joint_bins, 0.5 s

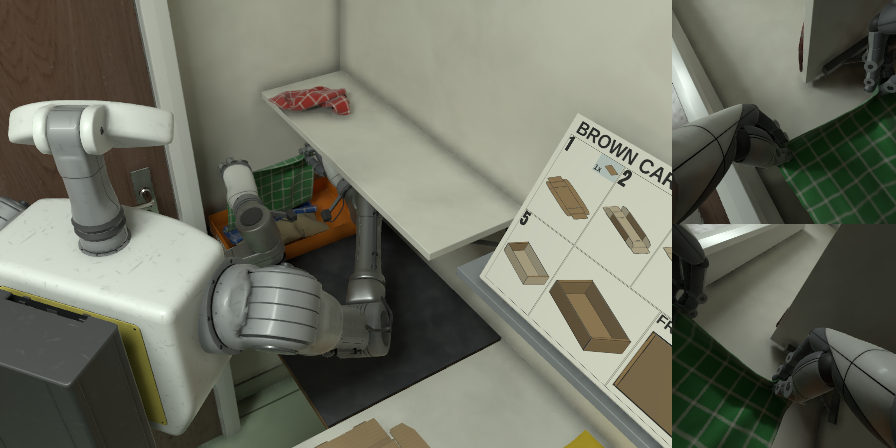R joints 36 11 -8 78 112 -36 -81, 781 10 222, 55 78 -31, 18 25 95, 0, tips 17 40 135, 25 54 136, 6 53 136, -11 51 132. L joints 27 4 -44 94 -69 -98 72, 632 127 209, 59 54 -60, -44 -40 -80, 0, tips 19 -54 133, 25 -69 135, 7 -68 135, -11 -64 132. Torso joints 737. Base. Camera -462 -523 1108, 72 27 -64, 34 -94 -1

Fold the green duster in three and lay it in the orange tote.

123 144 110 144 121 142 150 0 128 128 129 128 128 128 128 128 128 128 128 128 125 122 125 128 127 125 128 0 128 128 128 128 128 128 128 128 128 128 128 128 128 128 128 128
